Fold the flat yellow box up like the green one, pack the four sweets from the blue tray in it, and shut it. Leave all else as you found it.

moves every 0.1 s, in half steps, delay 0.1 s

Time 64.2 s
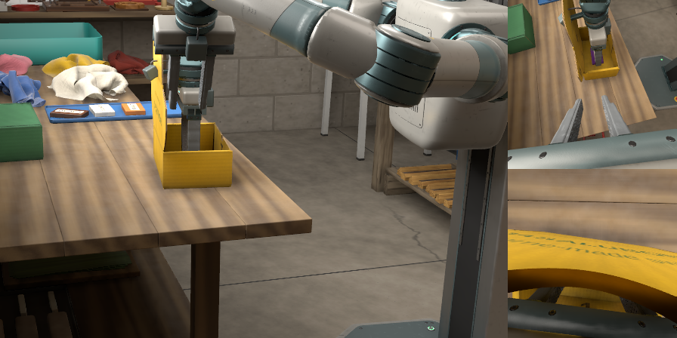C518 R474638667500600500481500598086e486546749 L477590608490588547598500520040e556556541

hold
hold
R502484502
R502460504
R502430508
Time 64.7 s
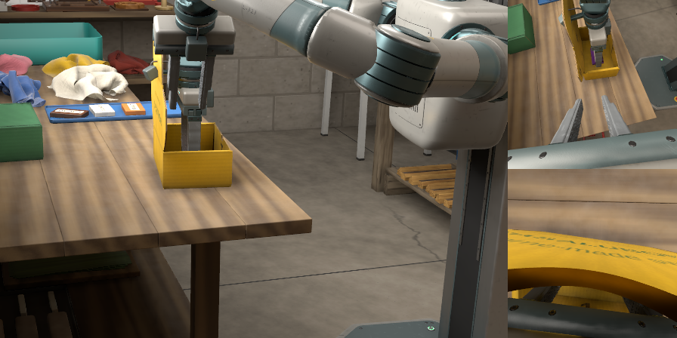C518 R474637667500600500481500598095e486546749 L477590608490588547598500520040e556556541

R504406514e516450518
R504398528e518446532
R500404550e520450550
R494424578e520462576
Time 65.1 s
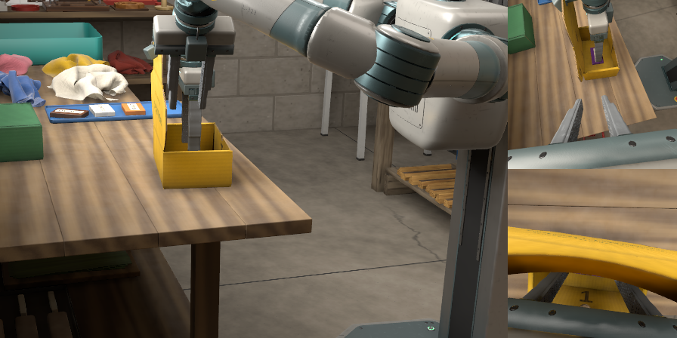C518 R475624670499600500481500598095e489537754 L477590608490588547598500520040e556556541

R490448606
R486466628
R484480640500498500500
R482488644500496500500e530512628
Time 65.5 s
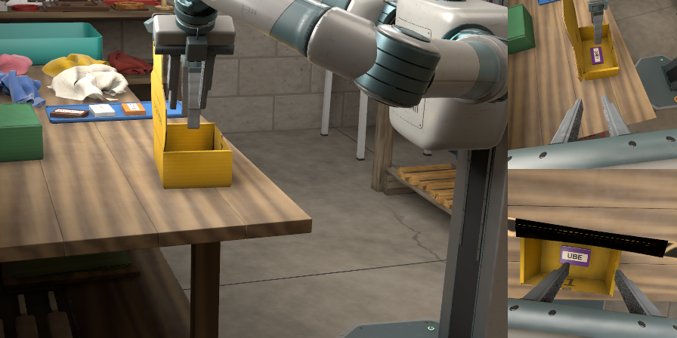C518 R473615686499600500481500598095e492535771 L477590609490588547598500520040e556556541

R480494646e534518624
R472498644500494498500e538518618
R464502642
R454506638502496500500
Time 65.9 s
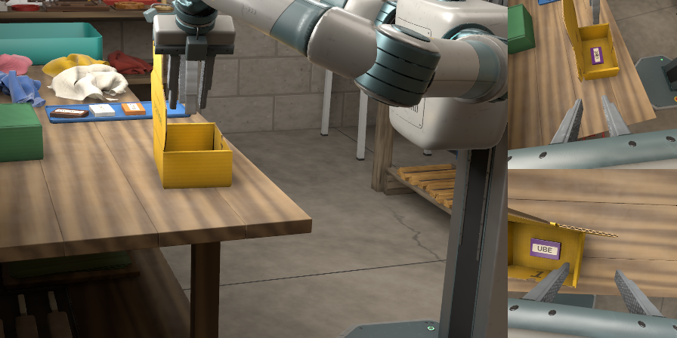C518 R469614708499600499478501598095e499537791 L477589609490588547598500520040e556556541

R446510634502496500500
R440510632
R436512632e532530566
R434512632500498500500e530528558
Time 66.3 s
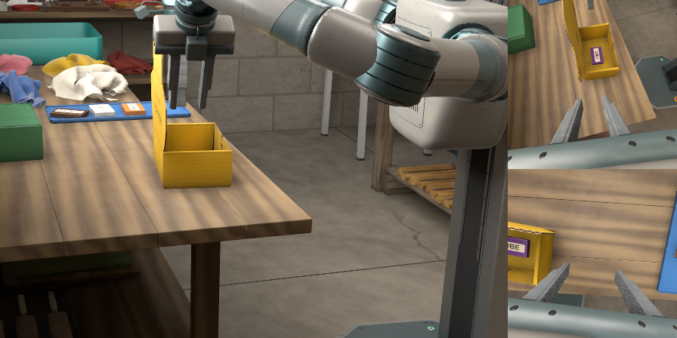C518 R460616729500600499476501597095e504543804 L477590609490588547598500520040e556556541

R432512632e528524550
R432512632502496502500
R434512630
R434512630
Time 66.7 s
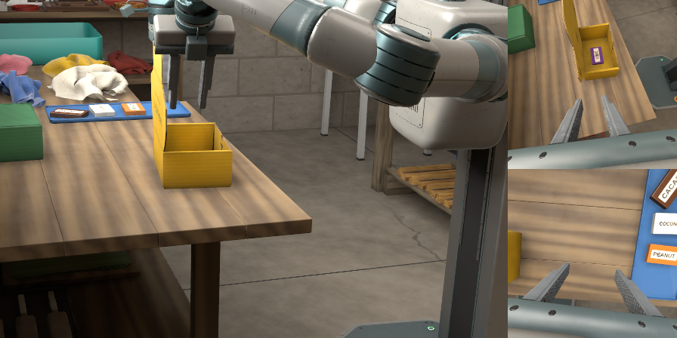C518 R449618749500600499475501597095e509547813 L477590609490588547598500520040e556556541

R434512630
R434512630500498502500e506522516
R434510630e500518508
R440510622500496502503e500514504
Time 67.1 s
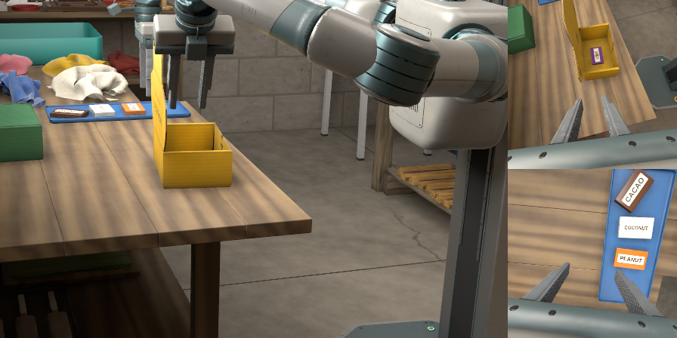C518 R439620770500600499474501597095e511551816 L477590609490588546598500520040e556556541

R446508608
R460506580
R476502548
hold
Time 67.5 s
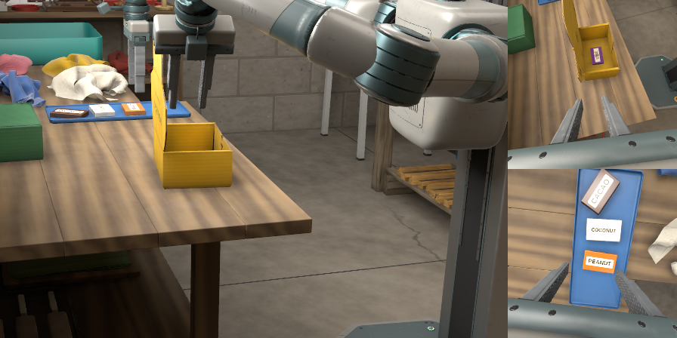C518 R430622786500600498472502596098e511553817 L477590609490588546598500520040e556556541

hold
R502498500502500500500
hold
hold
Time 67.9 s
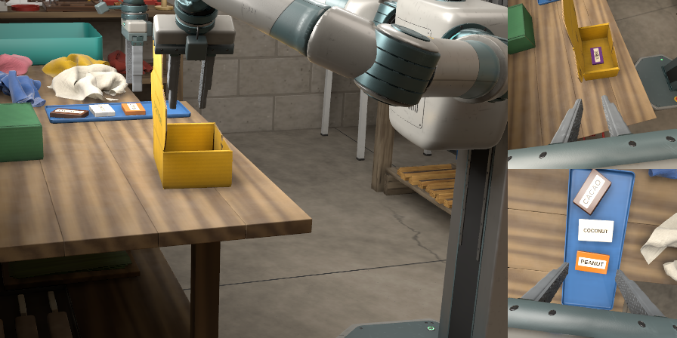C518 R430622788500600499472501596098e511553817 L477589609490588546598500520040e556556541

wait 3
R502496498
R502496496
hold
hold
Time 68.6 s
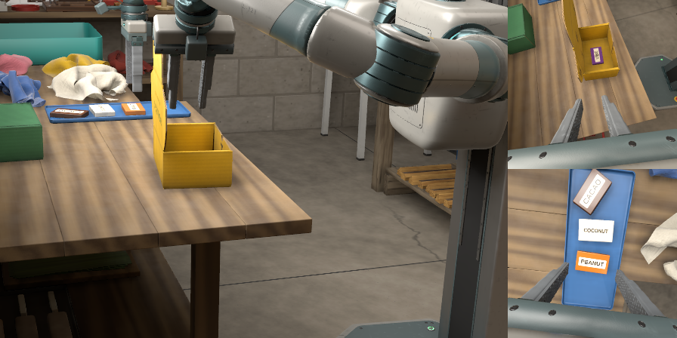C518 R429622787500600500472500596098e510553816 L477589609490588546598500520040e556556541

hold
hold
R502522500
R500546500
R500570502
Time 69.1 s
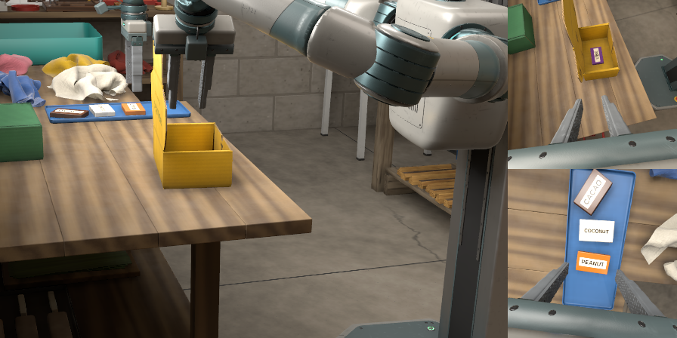C518 R430623787500600500472500596098e510554816 L477589609490588546598500520040e556556541

R498576502
R500566502
R502548500e492514494
R502528500e494506494
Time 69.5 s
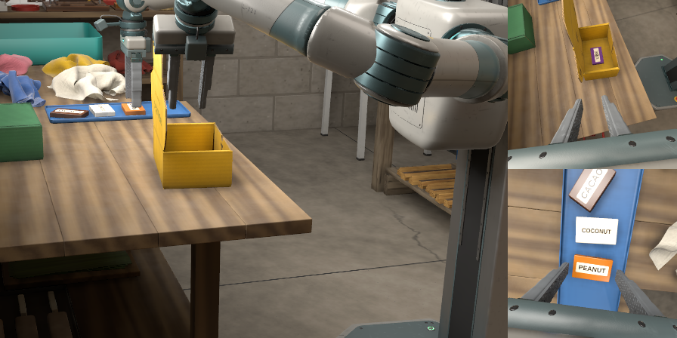C518 R429635788500600500472500596098e509559817 L477590609490588546598500520040e556556541

Re494504494
hold
L502500500
hold
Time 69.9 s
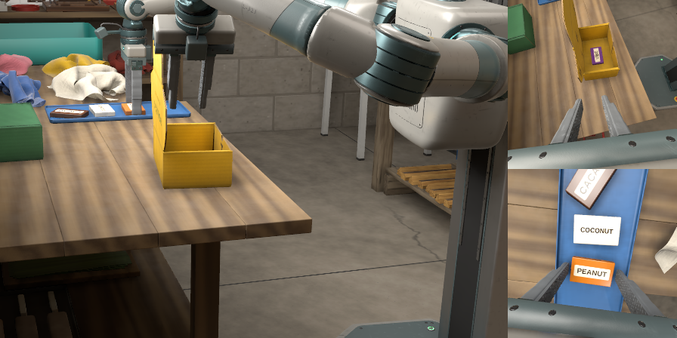C518 R429638788500600500472500596098e509559816 L477590609490588546598500520040e556556541

R502496500502500500485
hold
hold
hold
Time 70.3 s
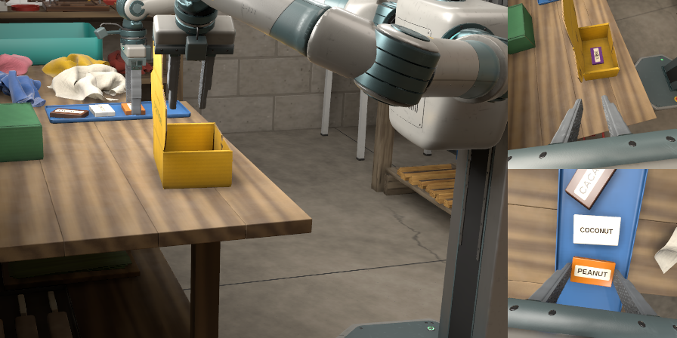C518 R429637788500600500472500596085e509559816 L477590609490588546598500520040e556556541

R502494498
R504480496
R506464490
R516450472
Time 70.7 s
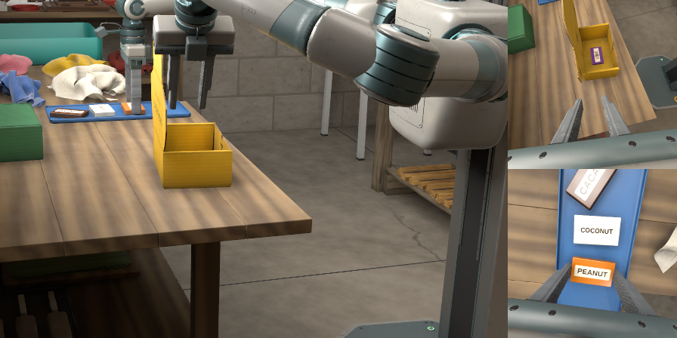C518 R429636787500600500472500596085e509558816 L477590609490588546598500520040e556556541

R528446450500502500500
R544450420e504470496
R558460396e500472492
R566466380498502500500e494472486
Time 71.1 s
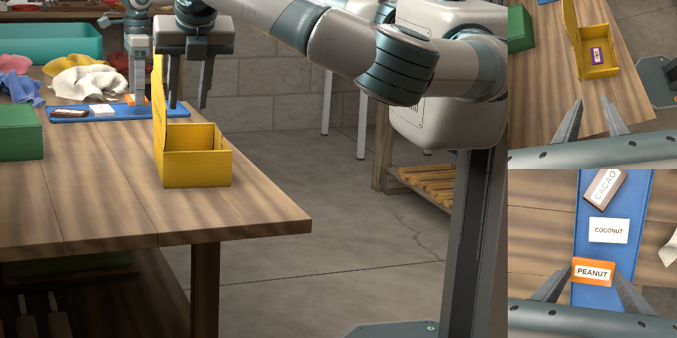C518 R434628777500600500473499596085e510554817 L477590609490588546598500520040e556556541

R570470372e488478480
R570472370498504500500e484472472
R572472368
R572472368
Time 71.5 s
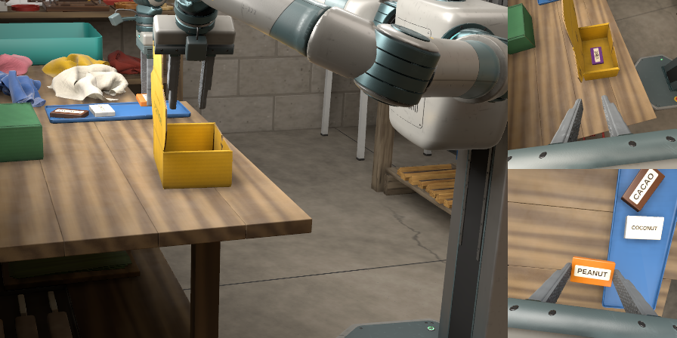C518 R445624757499600500475500597085e509549814 L477590609490588546598500520040e556556541

R572472368500502498500
R572472368
R572472370500502498500e466468436
R572474370e466464430
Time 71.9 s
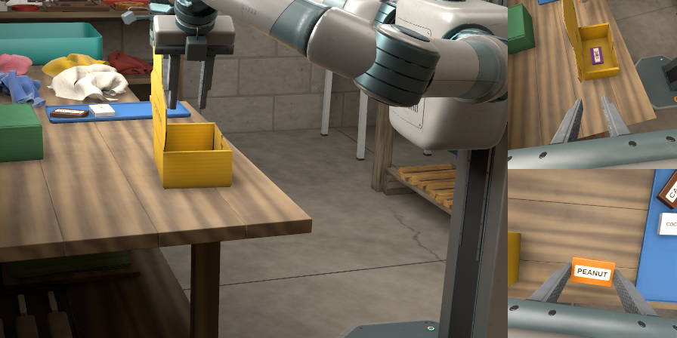C518 R456620736500600501476499597085e505545806 L477590609490588546598500520040e556556541

R570474370498504500500e466464424
R566476368e462466412
R558478364498504500500e460470404
R548484362498504500500e458474390
